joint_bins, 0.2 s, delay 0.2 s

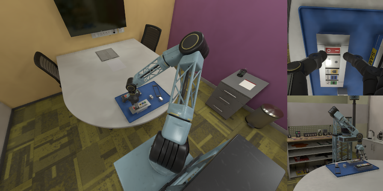R joints 58 55 59 127 105 -47 -126, 563 -89 832, 1 -1 -100, 100 -2 1, 38, tips 0 -32 176, 30 120 161, 0 30 178, -30 120 161. Torso joints 505. Camera 7 161 1655, 56 -36 -75, -54 -84 0

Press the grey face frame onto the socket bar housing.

135 120 117 129 105 145 181 69 128 128 128 128 128 128 128 128 128 128 128 128 128
